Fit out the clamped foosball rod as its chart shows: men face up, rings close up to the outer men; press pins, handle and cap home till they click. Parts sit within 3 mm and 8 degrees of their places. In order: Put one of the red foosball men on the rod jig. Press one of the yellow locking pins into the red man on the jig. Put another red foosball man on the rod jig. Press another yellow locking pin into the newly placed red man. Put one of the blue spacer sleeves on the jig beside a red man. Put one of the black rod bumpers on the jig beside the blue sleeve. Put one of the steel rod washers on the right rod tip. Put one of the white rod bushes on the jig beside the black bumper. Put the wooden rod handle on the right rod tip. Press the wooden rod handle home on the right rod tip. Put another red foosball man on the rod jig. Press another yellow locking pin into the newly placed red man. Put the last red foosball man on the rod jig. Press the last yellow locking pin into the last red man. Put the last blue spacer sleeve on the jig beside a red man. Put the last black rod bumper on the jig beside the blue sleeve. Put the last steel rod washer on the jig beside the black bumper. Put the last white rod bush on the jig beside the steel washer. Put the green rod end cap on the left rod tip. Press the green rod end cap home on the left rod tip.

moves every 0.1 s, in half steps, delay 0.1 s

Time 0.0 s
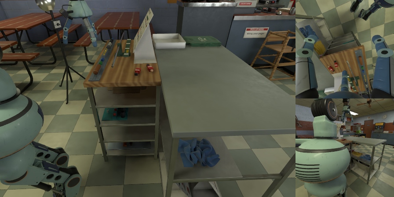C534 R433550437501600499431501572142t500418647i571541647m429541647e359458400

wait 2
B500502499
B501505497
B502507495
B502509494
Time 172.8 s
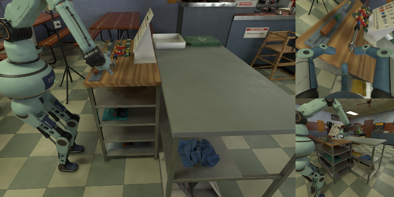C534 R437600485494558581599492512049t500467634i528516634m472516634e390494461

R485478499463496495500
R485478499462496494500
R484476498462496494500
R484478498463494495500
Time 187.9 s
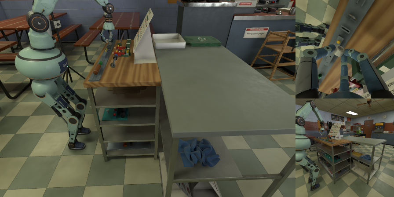C534 R417599618492600500600508505015t500464646i505502647m494501646e370477577

R519476394500500494500
R520482392498502493500
R519488394498502495500
R522494393498500495500
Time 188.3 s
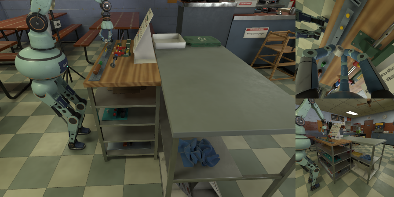C534 R421594594496600501600504505015t500464646i505502647m494501646e366471565

R524498394499500496500
R524500394499500496500
R525500396498500493500
R525500394498500493500
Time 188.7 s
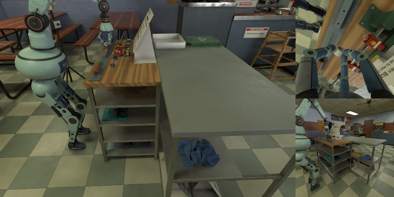C534 R426594571499600501600501505015t500464646i505502647m494501646e365469556

R524500392498500493500
R525500394498500493500
R525500396
R526500392499502496500
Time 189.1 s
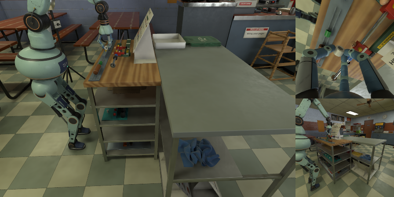C534 R431594550504600502600496505015t500464646i505502647m494501646e366469550

R524500392498502493500
R524500394498500493500
R525500396500500494500
R525502394498500493500
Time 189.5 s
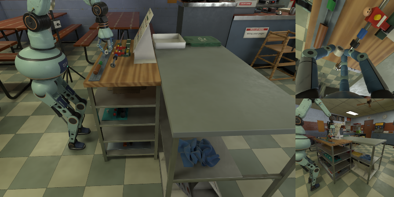C534 R436594526508600502600492504015t500464646i505502647m494501646e369472541

R524502392498500493500
R524502394500500494500
R526506399498500493500
R530530417498500493500
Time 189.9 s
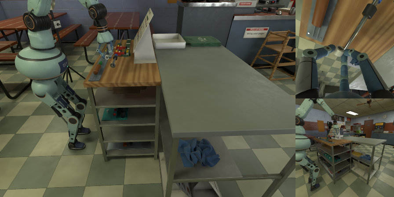C534 R442594499513599502599487504015t500464646i505502647m494501646e374478528

R534552442498502493500
R529556472
R520546497499500496500
R509526505
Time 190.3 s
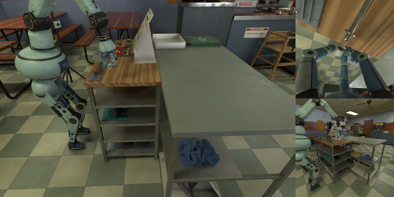C534 R448603489516599502599484504015t500464646i505502647m494501646e380485522

hold
hold
hold
hold
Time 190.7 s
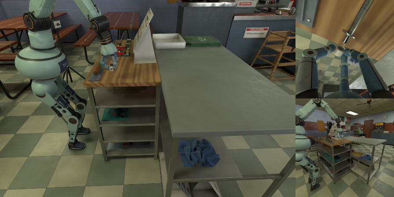C534 R449606489517598502598483504015t500464646i505502647m494501646e381487521

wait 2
R500500513
R500500523498502499500
R499500525
R499500521
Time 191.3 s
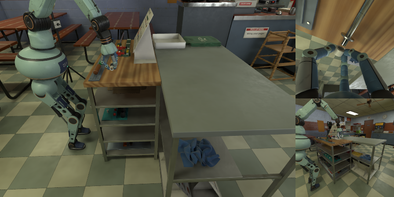C534 R449606492518598501598482504015t500464646i505502647m494501646e381486523

R499500515
R500498511
R499500508
hold
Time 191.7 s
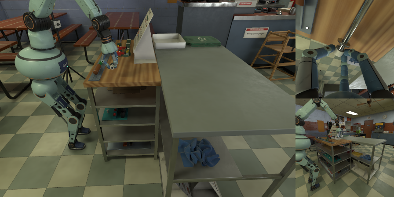C534 R449606496518598501598482503015t500464646i505502646m494501647e381485525

hold
hold
R499500527497500501500
R499500557494500500500
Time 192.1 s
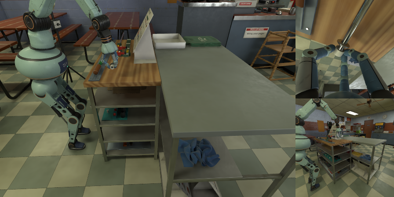C534 R449606496518598501598482503015t500465646i505502646m494502647e381485525

R497502580494500500500
R495500590494500500500
R496502588496500501500
R497502580
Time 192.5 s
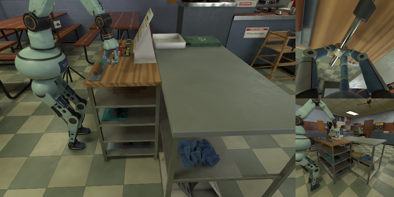C534 R448606516518598495598482505015t500464646i505502646m494502647e380481536

R498500565
R499500551
R498502546
R498502546
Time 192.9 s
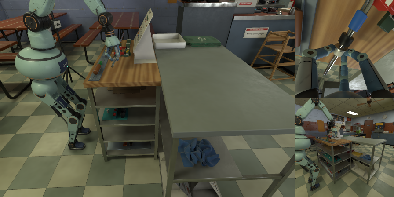C534 R448606528518598495598483505015t500465646i505502646m494502647e379479541

R499500544
R499502538
R499502521
hold
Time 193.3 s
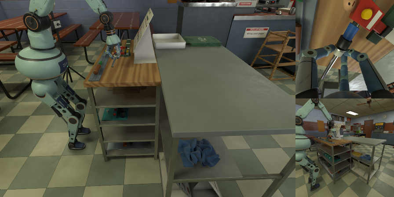C534 R447606536518598496598483505015t500464646i505502646m494502647e379479545

hold
Rt500507498i488494493m512495493
Rt500502500i496498498m504498498
Rt500499500i501501500m499500500
Rt500497500i503502500m497502500
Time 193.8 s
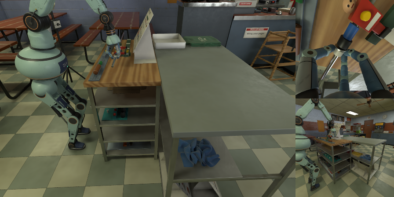C534 R447606536518598496598483505016t500464646i505502647m494502647e379479545

Rt500495500i504502500m496502500
Rt500482500i523513500m477514500
Ri531519499m473517500
Rt500491500i531519498
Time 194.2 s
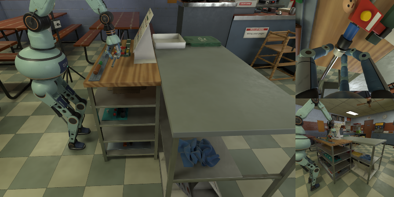C534 R447606536518598496598483505041t500452646i516509647m483509647e379479545

Rt500502500i516510499
Rt500508500i504502500
Rt500509501i498499501
Rt500509501
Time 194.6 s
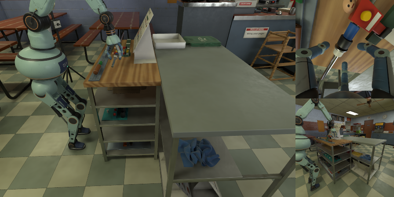C534 R447606536518598496598483505072t500452646i538522646m465520647e379479545

Rt500506500
hold
hold
R499500502
R498500499
